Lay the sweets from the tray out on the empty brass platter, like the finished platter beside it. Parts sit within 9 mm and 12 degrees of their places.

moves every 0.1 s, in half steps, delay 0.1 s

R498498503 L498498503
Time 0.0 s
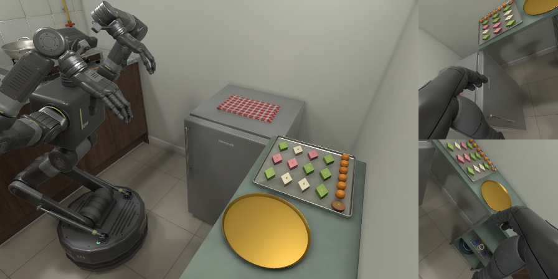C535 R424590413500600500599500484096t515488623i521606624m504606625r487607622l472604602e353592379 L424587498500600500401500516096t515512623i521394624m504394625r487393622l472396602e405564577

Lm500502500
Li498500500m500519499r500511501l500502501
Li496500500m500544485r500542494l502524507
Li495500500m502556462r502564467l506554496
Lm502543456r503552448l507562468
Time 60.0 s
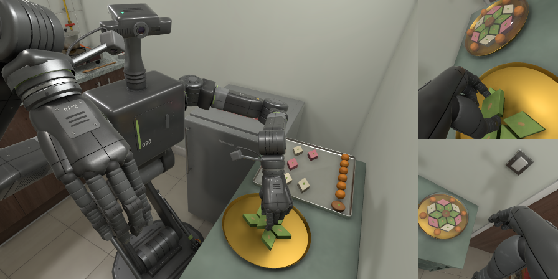C535 R465564309500600500576500435096t515488623i521606624m504606625r487607622l472604602e396573315 L536647363500600501495499600019t515476624i515429625m506455567r490459559l479459554e557614462

L475508488500506500500
hold
hold
hold
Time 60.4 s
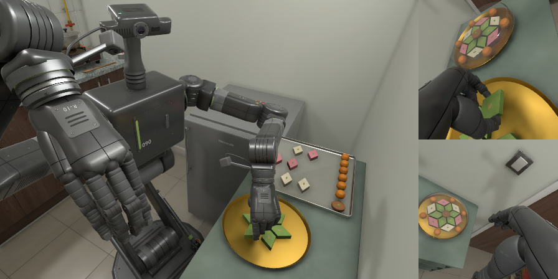C535 R465563309500600500576500435096t515488623i521606624m504606625r487607622l472604602e396573315 L529650359500600500501500600019t515476624i515429625m506455567r490459559l479459554e556616456

hold
hold
L502498504
hold
Lt501495499
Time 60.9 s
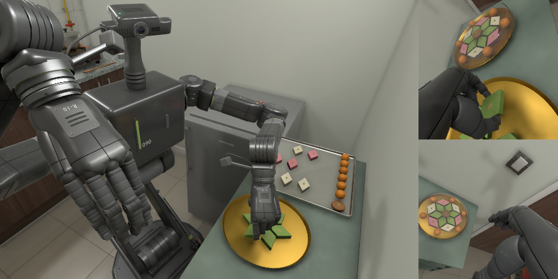C535 R465563309500600500576500435096t515488623i521606624m504606625r487607622l472604602e396573315 L530650359500600500501500600019t515476624i515429625m506455567r490459559l479459554e556616456

hold
hold
L501516503500496500500
L502536504498494499500
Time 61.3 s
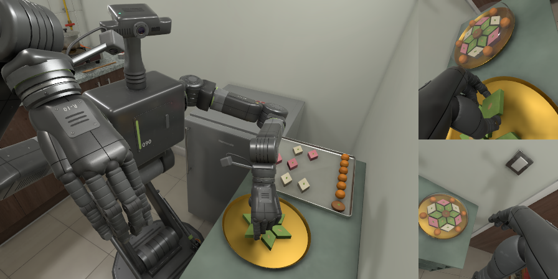C535 R465563309500600500576500435096t515488623i521606624m504606625r487607622l472604602e396573315 L530650359500600500501500600019t515476624i515429625m506455567r490459559l479459554e556616456

L502540504
L501528503499498502500t501496500i500504500
L499514502t500499500i500501500
L499508502t500501500i500499500
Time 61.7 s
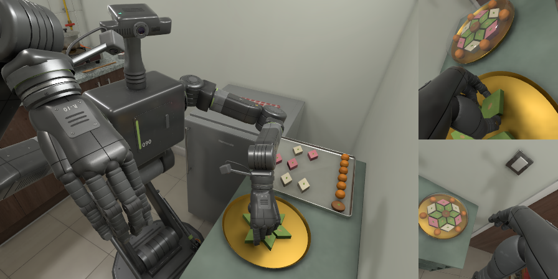C535 R465563309500600500576500435096t515488623i521606624m504606625r487607622l472604602e396573315 L530656359500600500498500600019t515476624i515428625m506455567r490459559l479459554e555619457

Lt500501500i500499500
L501498503503500499500t500502500i500498500
L500494500514500499500t500502500i500497500
L500490496528500500500t500503500
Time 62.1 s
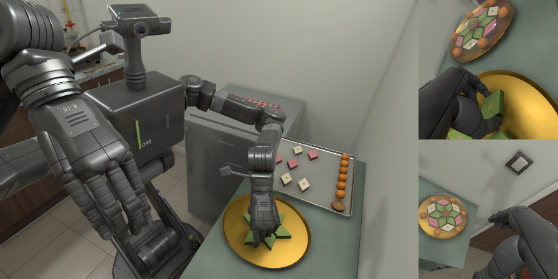C535 R465563309500600500576500435096t515488623i521606624m504606625r487607622l472604602e396573315 L530658359500600500498499600022t515478624i515427625m506455567r490459559l479459554e555620457

L500488493534500501500t500504500m500501503r500500502l500500502
L499488495534500501500m500501505r500500503l500500503
L498492499523500500500m500501505r500500504
Lm500500504
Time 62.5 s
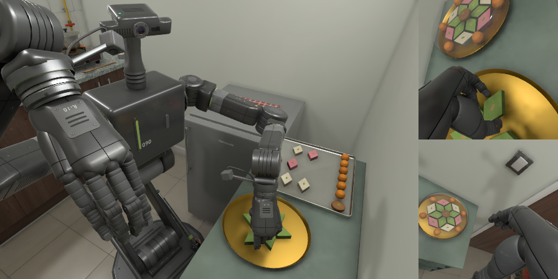C535 R465564308500600500576500435096t515488623i521606624m504606625r487607622l472604602e396573315 L530656358499598522498478598026t515481624i515424625m506456569r491459561l479459555e553614446

Lm500500503l500500502
Lr499500502
Ll500501501
Lr500500502l500501501
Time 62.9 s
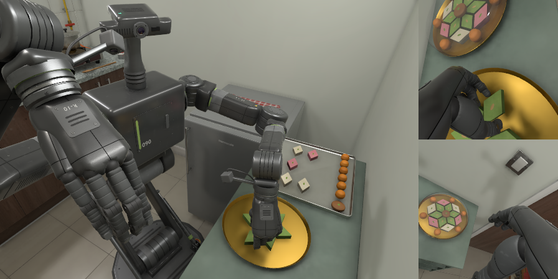C535 R465563309500600500576500435096t515488623i521606624m504606625r487607622l472604602e396573315 L530656359500597526498474597027t515482624i515424625m506457574r490459564l478459558e552613444

L496496500r500501501
L495496509r500501501
L499498522
L504498530l501501501
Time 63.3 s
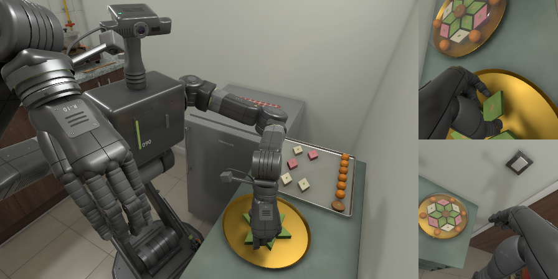C535 R465563309500600500576500435096t515488623i521606624m504606625r487607622l472604602e396573315 L530655359500597526498474597027t515482624i515424625m506457574r490460566l478460559e552613444

L506498529499500502500
L504498521
hold
L498498503
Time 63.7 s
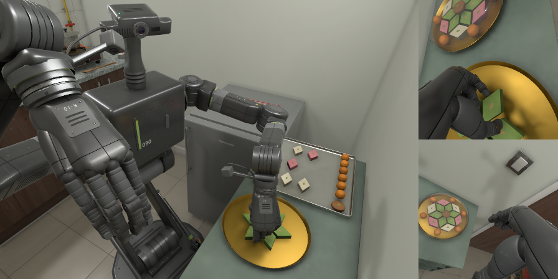C535 R465563309500600500576500435096t515488623i521606624m504606625r487607622l472604602e396573315 L531656364499597525498475597027t515482624i515424625m506457574r490460566l479461559e554614449

hold
hold
L499480502e502484497
L502464501498498499500
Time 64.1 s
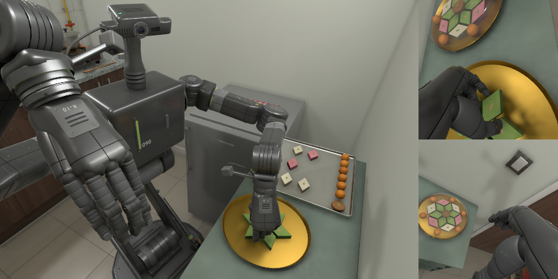C535 R465563309500600500576500435096t515488623i521606624m504606625r487607622l472604602e396573315 L530656364499597526498474597027t515482624i515424625m506457574r490460566l479461559e554614449

L504456509498496499500
L508460523496492500500
L520474549493488500500
L533488575491484499500
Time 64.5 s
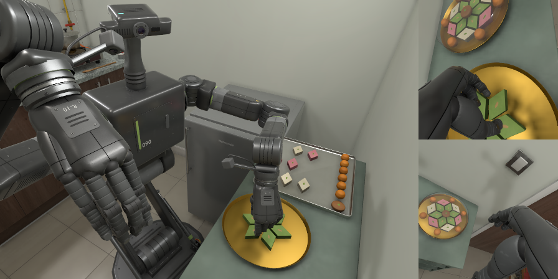C535 R465563309500600500576500435096t515488623i521606624m504606625r487607622l472604602e396573315 L531648365499597524495476597027t515482624i515424625m506457574r490460566l479461559e555610450

L542498598491482499500
L543500610491482499500
L545498614492482498500e506496633
L546498617494482499500
